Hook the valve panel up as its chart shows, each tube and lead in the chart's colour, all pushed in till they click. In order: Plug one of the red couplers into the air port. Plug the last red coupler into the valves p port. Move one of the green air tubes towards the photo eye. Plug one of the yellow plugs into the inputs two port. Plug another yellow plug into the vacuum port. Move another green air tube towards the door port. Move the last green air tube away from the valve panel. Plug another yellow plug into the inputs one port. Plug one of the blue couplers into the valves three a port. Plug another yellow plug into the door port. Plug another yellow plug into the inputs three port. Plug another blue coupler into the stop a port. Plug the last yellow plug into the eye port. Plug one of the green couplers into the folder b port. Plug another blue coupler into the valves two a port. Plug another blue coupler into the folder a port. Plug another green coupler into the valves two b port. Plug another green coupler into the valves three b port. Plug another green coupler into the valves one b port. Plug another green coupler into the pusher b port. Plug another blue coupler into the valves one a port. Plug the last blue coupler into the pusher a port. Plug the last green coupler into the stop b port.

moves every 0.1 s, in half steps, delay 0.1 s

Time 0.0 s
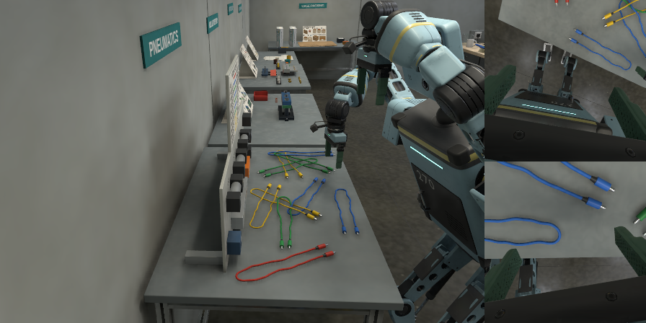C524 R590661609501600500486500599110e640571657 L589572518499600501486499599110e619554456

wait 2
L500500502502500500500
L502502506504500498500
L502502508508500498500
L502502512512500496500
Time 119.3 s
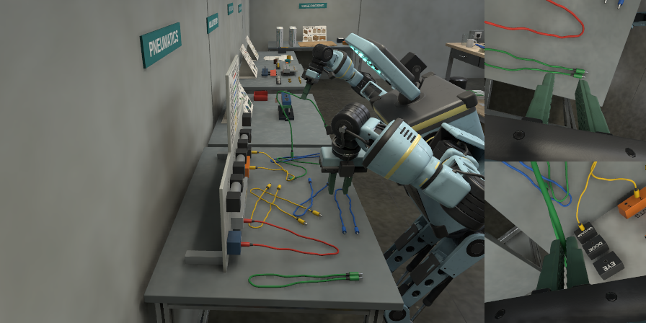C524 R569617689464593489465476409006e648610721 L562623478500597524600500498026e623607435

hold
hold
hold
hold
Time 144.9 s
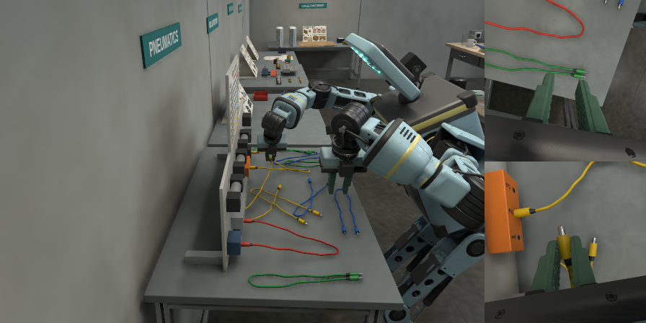C524 R527656614495586550600501508014e578598647 L562623478500597524600500498026e623607435

R513442509502424500500e530456568
R512492507502422500500e524484571
R512536507502422500500e519516579
R512568507500424500500e515542581
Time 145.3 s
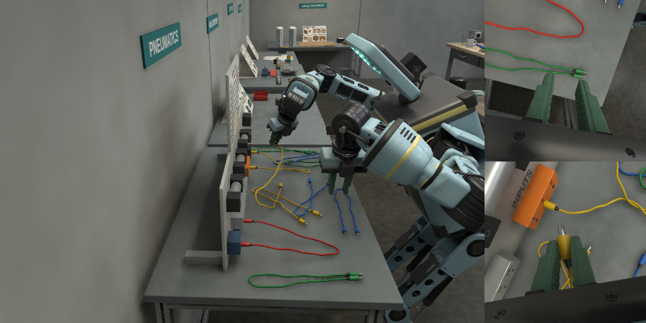C524 R531643616468586540579500562014e584587662 L562623478500597524600500498026e623608435

R510588507500424500500e517554581
R506596508500428502500e518556571
R498592506500434502500e518552561
R478584507500452500500e510546535
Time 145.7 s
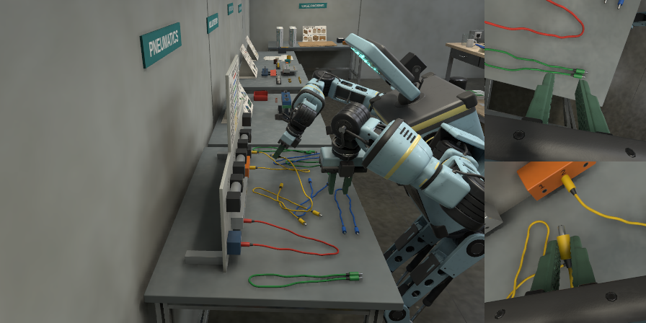C524 R533660618451585517533500594014e588598678 L562623478500597524600500498026e623608435

R456570507500470500500
R440550506500484500500
R436528506
R452512503
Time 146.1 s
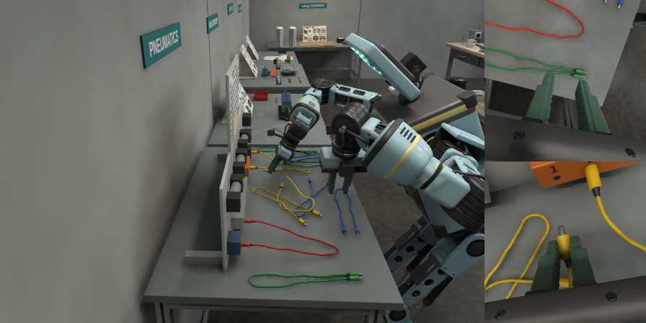C524 R525676619448586504507500600014e588607682 L562623478500597524600500498026e623608435

R470506502
R486502501
hold
hold
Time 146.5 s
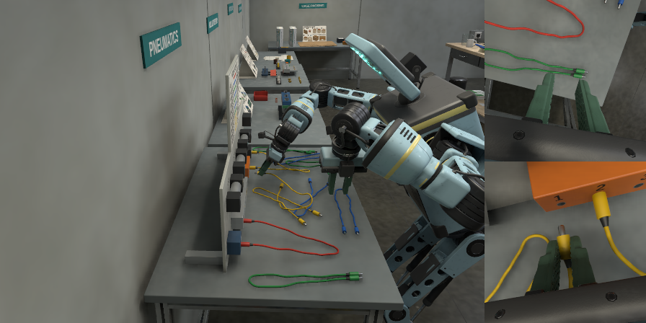C524 R517678619448585503506500600014e586609680 L562623478500597524600500498026e623608435

hold
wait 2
R488496507
R477494511
R475496510
